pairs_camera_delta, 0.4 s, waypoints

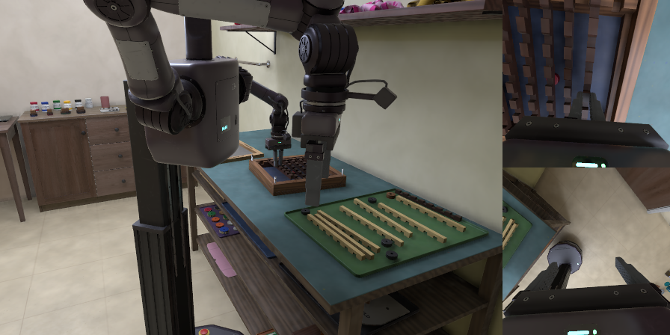R 110 25 578, 0 94 34, -31 32 -89, 110. L 124 -19 1642, 1 95 30, -95 10 -28, 12. Base. Camera 608, 0 -94 -34

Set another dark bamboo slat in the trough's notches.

R: position x=+0 y=+0 z=+0 rotation rx=+0.1 ry=+0.0 rz=-0.1 | L: position x=+0 y=+9 z=+3 rotation rx=+0.3 ry=-0.6 rz=+0.1 grip=-12 | base forward=+0 left=+0 turn_left=+0.0
